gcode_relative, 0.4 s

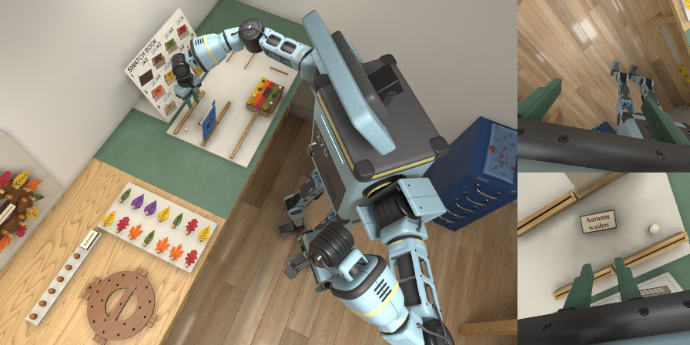R 451 -537 888, -10 14 -98, 82 57 -1, 30. L 283 319 1229, 0 0 -100, 0 -100 0, 110. Base. Camera 519 445 2120, -18 -42 -89, -96 29 6

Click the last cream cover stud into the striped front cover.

T1 G91 G1 X53.1 Y58.9 Z-18.5 A0.0 B0.2 C-0.7 S30.4
